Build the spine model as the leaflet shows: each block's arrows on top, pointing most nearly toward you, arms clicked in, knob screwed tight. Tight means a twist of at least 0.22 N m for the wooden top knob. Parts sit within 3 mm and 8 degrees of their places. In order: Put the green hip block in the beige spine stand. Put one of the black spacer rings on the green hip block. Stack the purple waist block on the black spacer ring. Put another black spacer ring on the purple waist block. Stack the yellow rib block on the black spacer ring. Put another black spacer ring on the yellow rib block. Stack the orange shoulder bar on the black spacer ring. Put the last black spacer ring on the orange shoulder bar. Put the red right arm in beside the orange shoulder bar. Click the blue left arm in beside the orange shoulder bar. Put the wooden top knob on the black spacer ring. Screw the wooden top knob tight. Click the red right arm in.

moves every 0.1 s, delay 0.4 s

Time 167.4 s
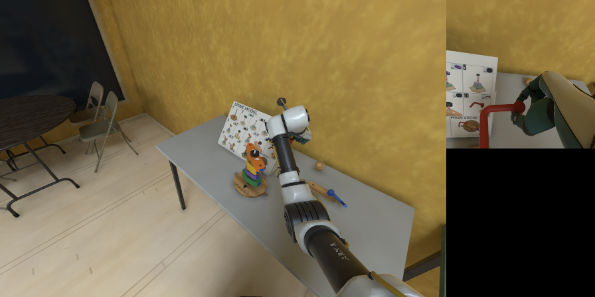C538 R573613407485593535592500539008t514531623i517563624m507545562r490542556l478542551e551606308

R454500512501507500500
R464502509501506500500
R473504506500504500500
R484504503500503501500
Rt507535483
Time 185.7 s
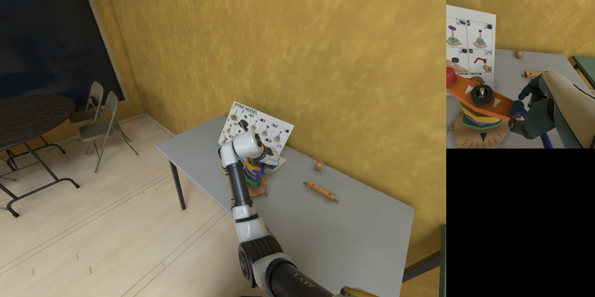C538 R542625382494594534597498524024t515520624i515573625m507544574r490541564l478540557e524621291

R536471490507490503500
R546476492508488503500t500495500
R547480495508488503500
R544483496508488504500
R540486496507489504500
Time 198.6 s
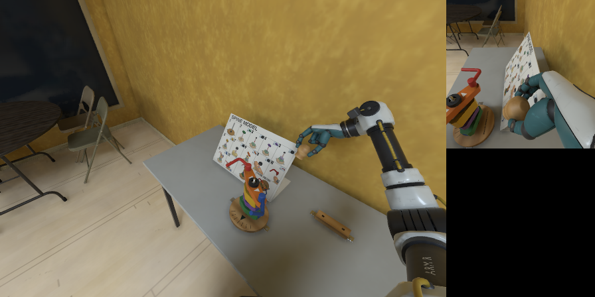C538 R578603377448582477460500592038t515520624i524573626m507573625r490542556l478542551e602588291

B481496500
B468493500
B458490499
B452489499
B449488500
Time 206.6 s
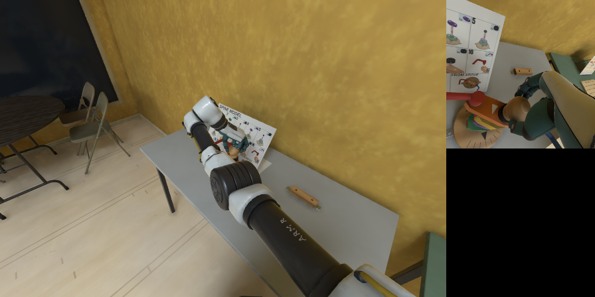C538 R513616393500600500600500502039t514519624i524572625m507573626r490543556l478542551e508576315

hold
Rt504513498i500494499
R500499499500498500500t502505499i500498499m500498499
R500499499500491500500t500499500i500501500m500501500
R500499499500485500500t500497500i499503500m500503500
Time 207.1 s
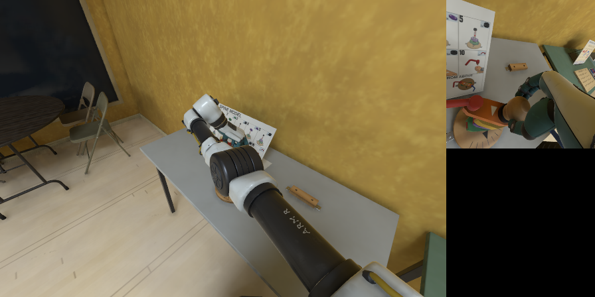C538 R513615393500600500600500493039t515519624i523572625m507573626r490543556l478542551e508569317

R499498498500481500500t500496500i500504500m500504500
R499498498500477500500
R499498497500469500500i500502500
R499498497500462500500t500501500i500501500m500501500r500498504l501498503
R498498497500455499500t500501500i500501500r500499504l501497504
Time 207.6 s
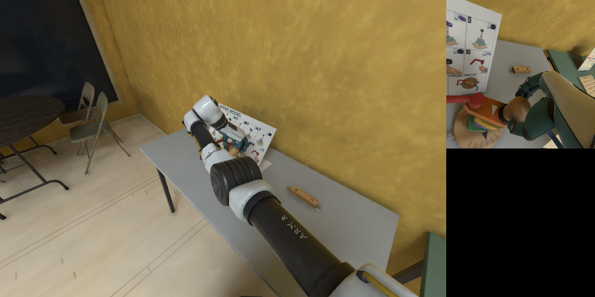C538 R513616393500600500600500504043t515517624i523574625m506575626r490543556l478542551e508577315

R499498498500450499500r500498507l500499503
R499499498500448500500l500499502
R500498499501447500500r500500503l500500502
R499498499501446500500r500500502
R500498498500446500500r500500502l500500502
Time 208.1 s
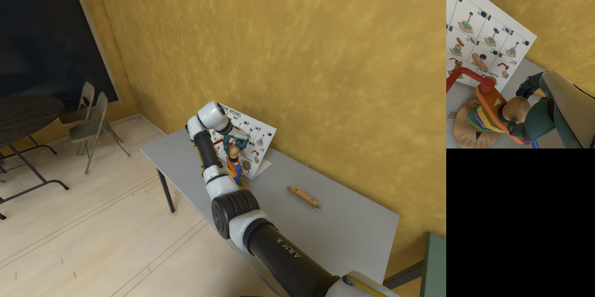C538 R513616393500600499582501558048t515515624i523577625m506578626r490541559l479540553e508597306

R500498498500447500500r500500502
R500498498500446500500l500500502
R499498498500446500500
R499498499499446501500l501500501
R500498499499446501500l501500501
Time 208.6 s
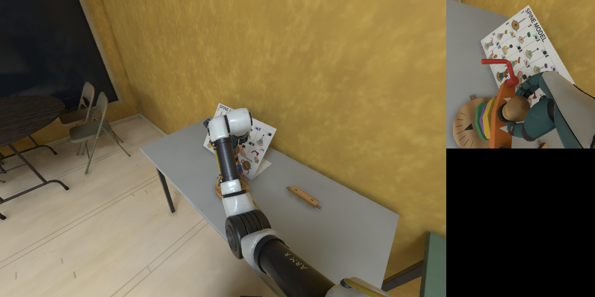C538 R513616393500600500502500600048t515515624i523578625m506578626r490540565l478540557e518609302

R501498498499446501500
R500498498499451501500l500499501
R499497498499457501500t500502500i501498500m500497499
R499497498500471501500t500505500i501496500m500495499
R500497498500488500500m500495500
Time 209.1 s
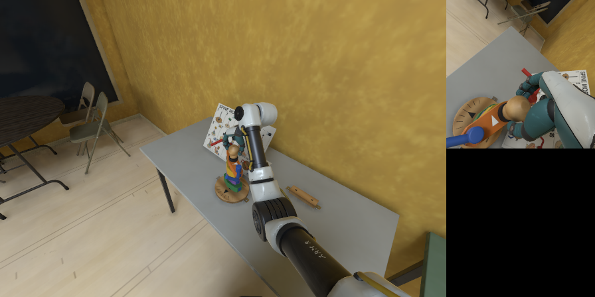C538 R513616392501600500421501561048t515515624i523578625m506578626r490541566l479540559e535604310

R500499498500509500500t500504500i500496500m500496500
R500498498500525500500t500501500i500501500m500500501
R500499498500539500500t501508499i499498500m500497499r500500499l501501499
R500499499500548499500t502515497i499494499m500493497r500500497l501500497
R499499499500553500500t502519496i499490499m499489497l501500497
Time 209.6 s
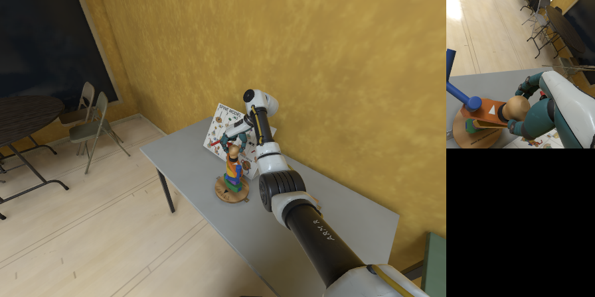C539 R513616392500600500400500505042t515518624i524575625m506574625r490541566l478539560e537589318

R499499499500554500500r500500497l501500497
R499499499500554500500t502519496i499489498m499489497r500500497l501500497
R499499499500553499500m500489497
R499499499500553499500r500500497l500500498
R499499499500554499500l500500498
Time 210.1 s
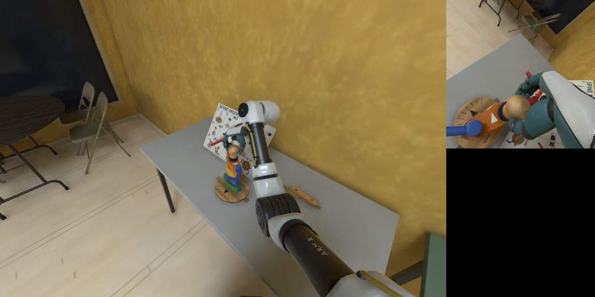C538 R513616392500600500425500566039t515521624i524574625m506574625r490540564l479539557e534605309

R499499499500554499500i498491498r500501497
R499499499500554498500l500501498
R499499499499553499500
R499499499499554499500r499501498
R500498499500550499500
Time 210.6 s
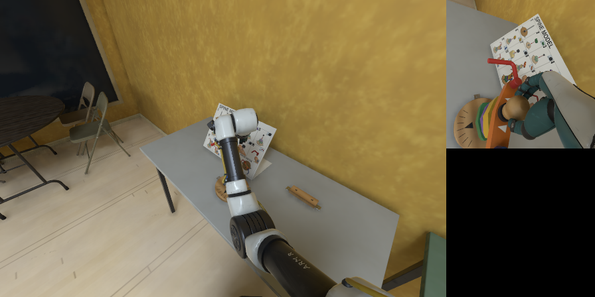C538 R513616392499600500509500600038t515520624i524573625m506573625r490540559l479539554e518609301

R500498498500546499500r500501499l500501499
R500498499501541500500
R500498499501533500500
R500498499500525500500
R499498499500521500500
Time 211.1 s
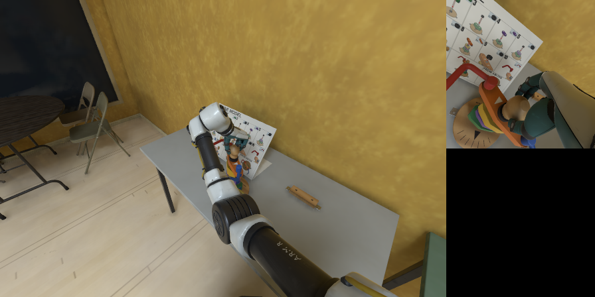C538 R513616393500600499585500553038t515520624i524573625m506573625r490542556l479540552e508596306

R500498498500516500500
R500498498500509500500
hold
hold
hold
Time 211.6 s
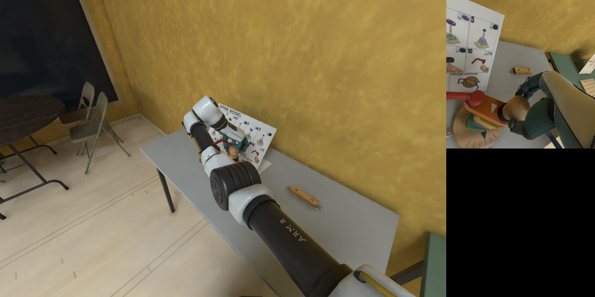C538 R513616392500600500600500501038t515520624i524573625m506573625r490542556l478541551e508576315

R500499498500499500500t501510498i500495499m500495498
R500499498500497500500t499500500i500499500m500499500
R500499498501491500500t500498500i500502500m500502500
R499499498500483500500t500497500i500505500m500505500
R499499498500479500500t500497500
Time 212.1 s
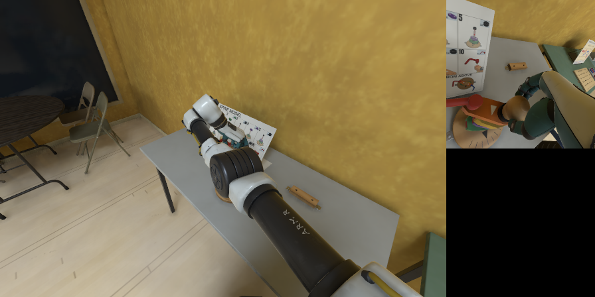C538 R513616392500600499600500493038t515520624i524573625m506573625r490542556l478541551e508570316

R499498498500473500500t500498500i500502500
R499498498500465500500r500499502l500499501
R499499498500458499500r500499504l500499503
R499499498501452499500i500501500l501498506
R499499498501449500500r500499506
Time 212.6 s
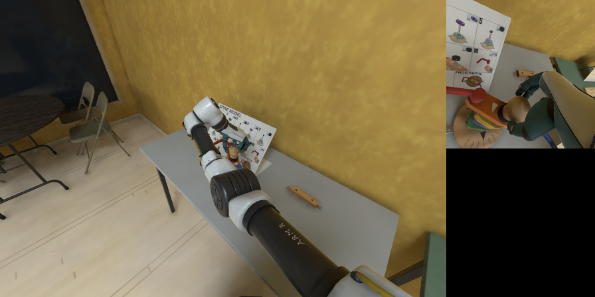C538 R513616392500600500599500517047t515515624i524578625m506578625r490542556l478541551e508583313

R500498498500447500500
R500497499500447500500r500500504l500500503
R500498499500446500500r500500502l500500502
R500498499500446500500r500500502
R499498499500445500500l500500501
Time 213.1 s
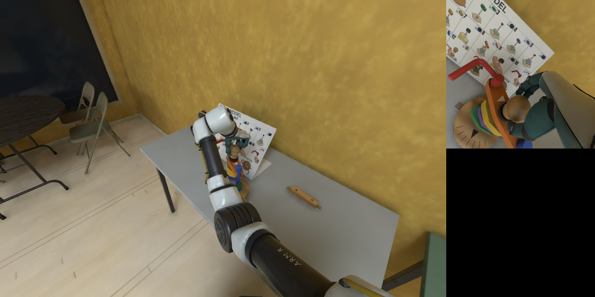C538 R513616392500600500558500582048t515515624i524578625m506578625r490540562l479539557e510603303

R499498499500445500500
R499498498500446501500
R499498498499447501500
R500498499499447501500
R500497499499448501500
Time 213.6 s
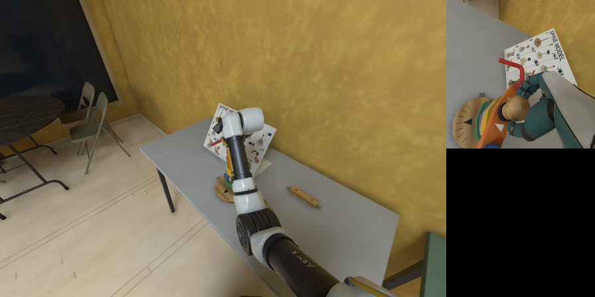C538 R513616392501600500467501594049t515515624i524578625m506578625r490540566l479539559e523610303

R500497498499453501500
R499497498500462501500t500505500i500495500m500495500
R499498498500479501500
R499498498500496500500t500505500m500495500
R500498498500515500500t500499500i500499500m500498500
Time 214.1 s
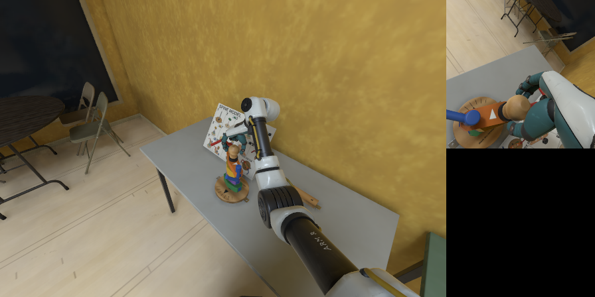C538 R513616392501600500405501531049t515515624i524578625m506578625r490540566l479539559e537599313

R500498498500531500500t501507499i499497500m500497499r500500499l500500499
R500499498500544500500t502515497i499494499m500493498r500500497l501500498
R500499498500550499500t502520496i499491499m500490497l501501497
R499499499500553500500i499491498r500500497
R499499499500553500500t501519496i499489498m500488497r500500497l501500497
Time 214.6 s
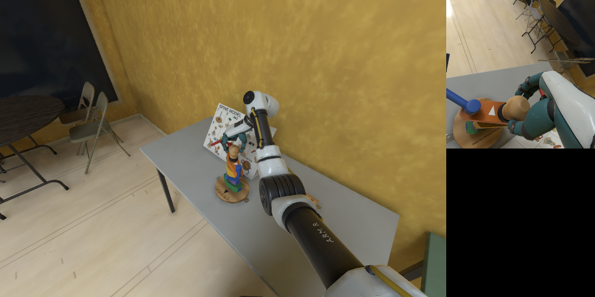C538 R513616392500600500402500519042t514517624i524575625m506574626r490540566l479539559e538592317

R499499499500554499500l500500498
R499499499500554499500r500500497l500500498
R499499499500554499500l500500498
R499499499500554499500r499500497l500501498
R499499499500554499500
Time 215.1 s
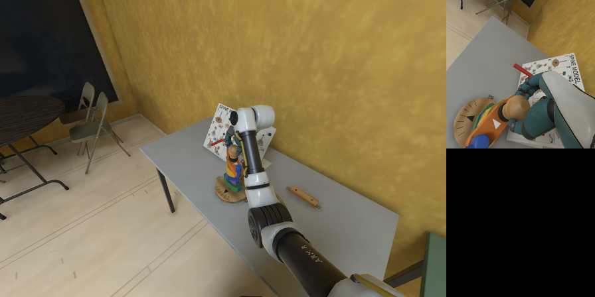C538 R513616392499600500452500588038t515521624i524574625m506574625r491540561l479539555e531608306

R499499499500554499500
R500499499500554499500t502520496m499490497r500501499l500501499
R500499499500553499500
R500498499500548499500
R500498499500544499500r500501499l500501499
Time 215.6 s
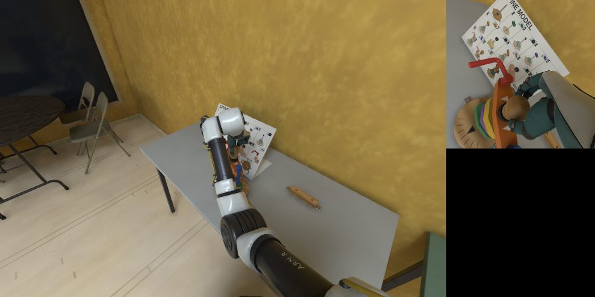C538 R513616393499600500543500590038t514520624i524573625m507573625r490540558l479540553e514607301

R500498499500538500500
R500498498500530500500
R500498498500523500500t503520495r500502499
R499498498500520500500
R500498498500513500500
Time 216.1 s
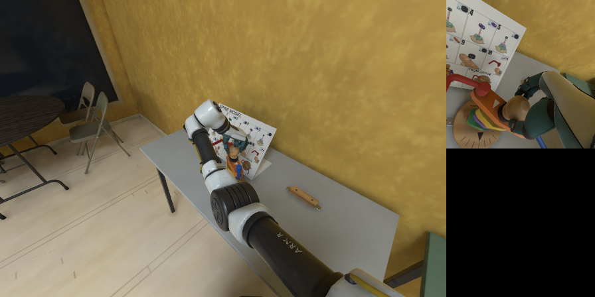C538 R513616392500600500596500528038t514520624i524573625m506573625r490541557l478542551e508591309

R500498498501506500500
hold
R500498498500500500500
hold
hold
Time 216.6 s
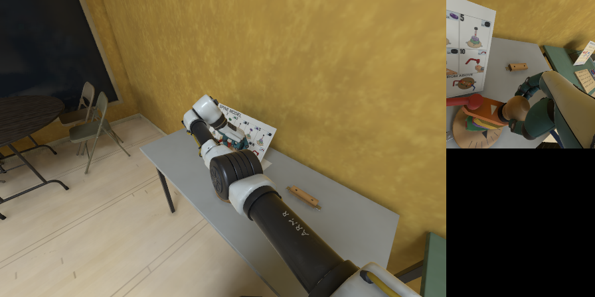C538 R513616392500600500600500494038t514520624i524573625m506573625r490543556l478542551e508571316

hold
Rt502511498i499495499m500494498
R500499498500498500500t500501500i500499500m500499500
R499499498500491500500t500498500i500502500m500502500
R499499498500483500500t500497500i500504500m500504500
R499499498500479500500t500497500i500504500m500504500
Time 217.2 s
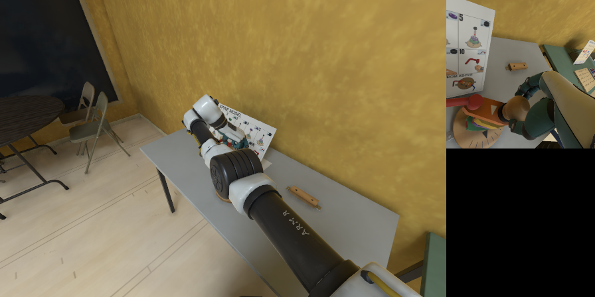C538 R513616392500600500600500493038t514520624i524573625m506573625r490543556l478542551e508571316

R499499498500474500500m500503500
R499498498500466500500m500502500r500499501l500500501
R499499498501459500500i500501500r500498504l501498503
R500498498501453500500t501500500r500499503l501497504
R500499498500449499500m501500500r500498506l500499503
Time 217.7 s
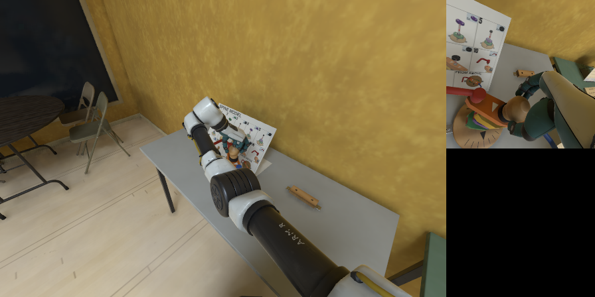C538 R513616392500600499599500516047t514516624i524577625m506577625r490543556l478542551e508583313

R500498498500447499500r500500504l500500502
R499498499500447500500r500500504l500500502
R499498499500447500500r500500502
R500498499500446500500r500500502l500500502
R500498499500446500500r500500502
